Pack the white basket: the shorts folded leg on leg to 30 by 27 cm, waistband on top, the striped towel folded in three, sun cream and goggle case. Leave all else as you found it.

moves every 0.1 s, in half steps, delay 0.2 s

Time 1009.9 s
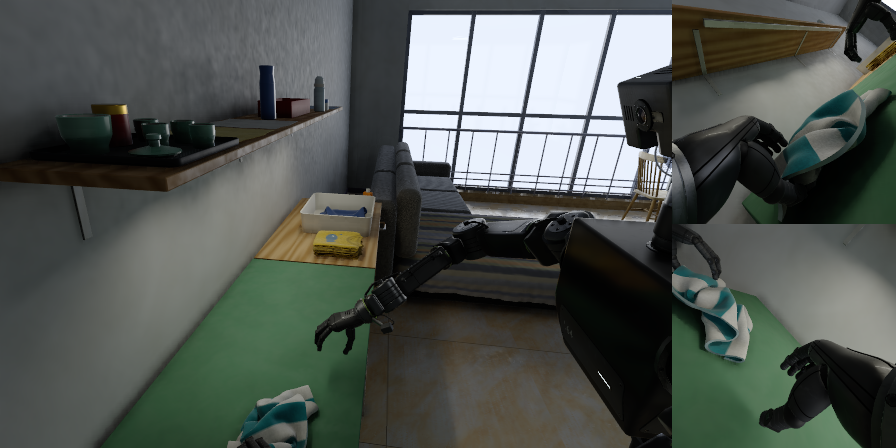C521 R502663446474597497404474490057t513504604i518574606m503574605r490575602l477576591e598600484 L468674375458569559540572443052t513493604i518428605m504428605r490427602l477428592e548621303

L506500495t500496500i500505500m500505500r500505500l500506500
L506500495t500496500i500505500m500505500r500505500l500505500
L505500493t500496500i500505500m500505500r500505500l500505500
L505500493t500496500i500505500m500505500r500505500l500505500
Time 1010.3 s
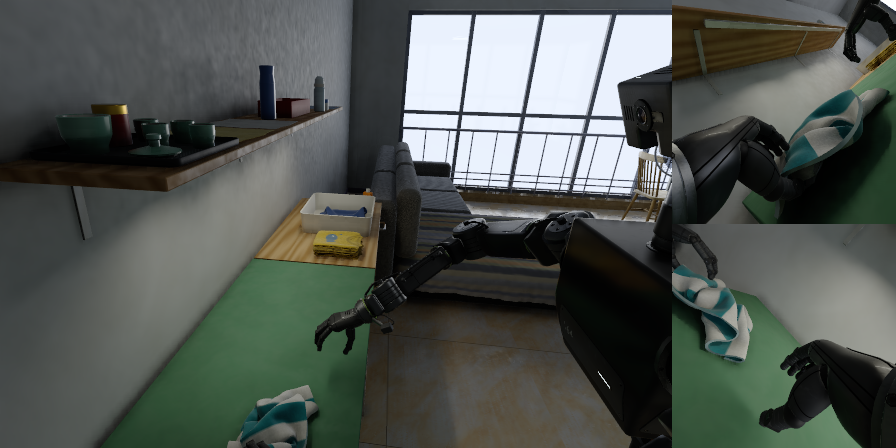C521 R502663446474597497404474490057t513504604i518574606m503574605r490575602l477576591e598600484 L468674374458569559540572443038t513486604i518436605m504435605r490434602l477437592e548621302

L505500493t500496500i500505500m500505500r500505500l500505500
L506500495t500496500i500505500m500505500r500505500l500505500
L506500495t500496500i500505500m500505500r500505500l500505500
L506500495t500496500i500505500m500505500r500505500l500505500
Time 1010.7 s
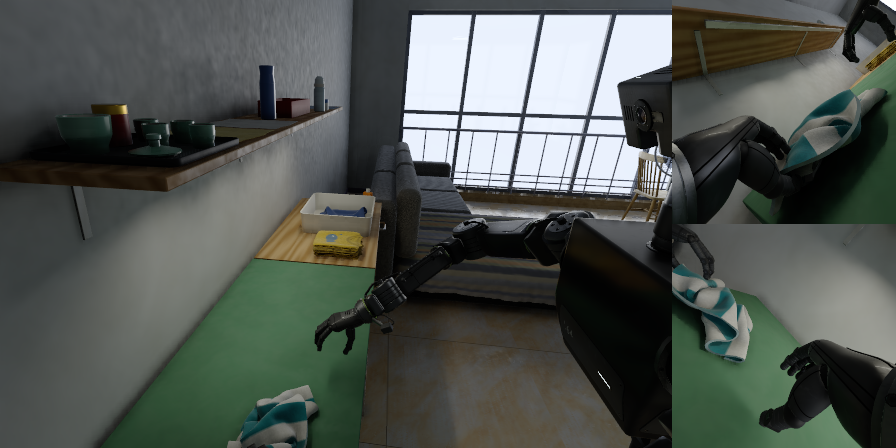C521 R502663446474597497404474490057t513504604i518574606m503574605r490575602l477576591e598600484 L469675373458569559540572443028t513482604i518442605m504441605r490440602l477443592e548622301

L505500493t500496500i500505500m500505500r500505500l500505500
L505502493t500496500i500505500m500505500r500505500l500505500
Lt500496500i500505500m500505500r500505500l500505500
L506502495t499496500i500505500m500505500r500505500l500505500
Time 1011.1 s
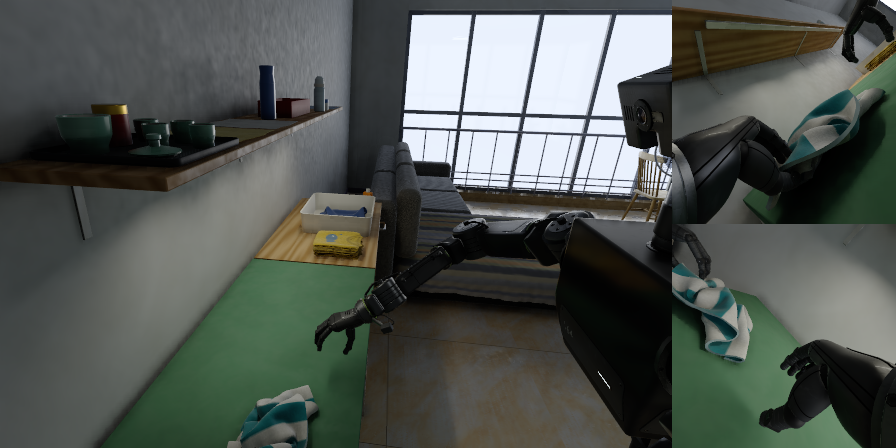C521 R502663446474597497404474490057t513504604i518574606m503574605r490575602l477576591e598600484 L469675373458569559540572443018t513477604i518447605m504447605r490446602l476449592e549622300

L506500495t499495500i500505500m500505500r500505500l501505500
L506500495t500495500i500506500m500506500r500505500l501505500
L505500493t500495500i500506500m500506500r500506500l500505500
Lt500494500i500507499m500506500r500506500l500504500
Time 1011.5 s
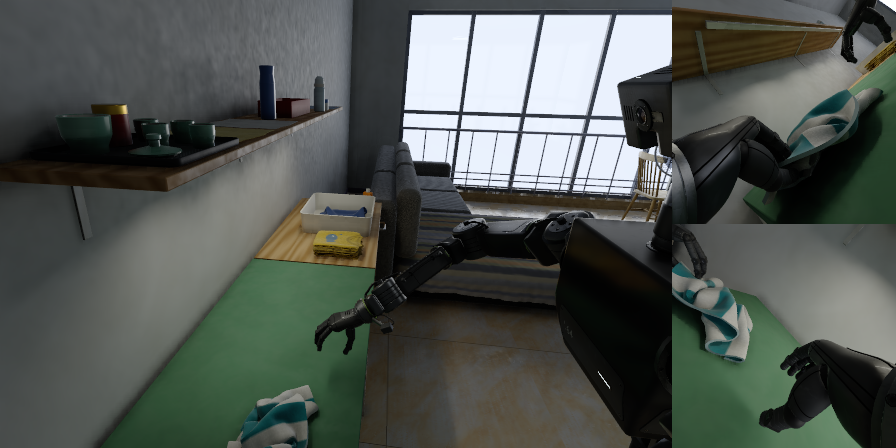C521 R502663446474597497404474490057t513504604i518574606m503574605r490575602l477576591e598600484 L470675372458569559540572443008t512473605i518453606m504453606r490452602l477455592e549622300

Lt500493500i500508498m500507499r500506500
Lt500495498i500505498m500503498r500505500
Lt502476491i498513494m501509495
Lt505460479i497522489m501513492
